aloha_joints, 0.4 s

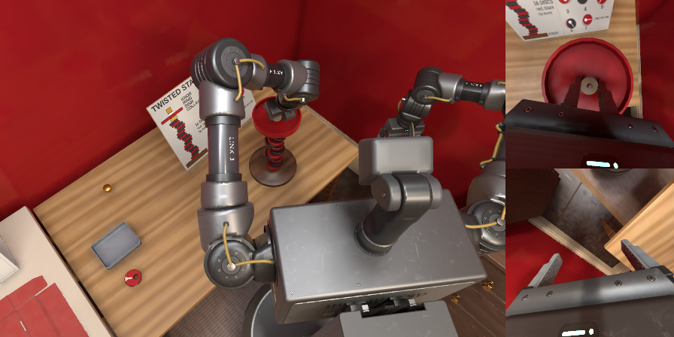R joints 99 44 -114 104 -71 2 150, 505 -329 187, 0 0 -100, 0 100 0, 110. L joints 122 1 -124 102 -62 4 25, 575 82 321, 39 13 -91, 31 -95 0, 30. Torso joints 745. Base. Camera -145 237 1210, 51 -5 -86, -11 -99 -1
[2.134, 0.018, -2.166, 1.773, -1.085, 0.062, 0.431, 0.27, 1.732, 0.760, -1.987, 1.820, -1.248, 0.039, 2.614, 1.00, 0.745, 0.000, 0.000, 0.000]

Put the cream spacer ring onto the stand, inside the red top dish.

[2.135, 0.017, -2.166, 1.773, -1.086, 0.062, 0.432, 0.42, 1.732, 0.760, -1.987, 1.820, -1.248, 0.039, 2.614, 1.00, 0.745, 0.000, 0.000, 0.000]
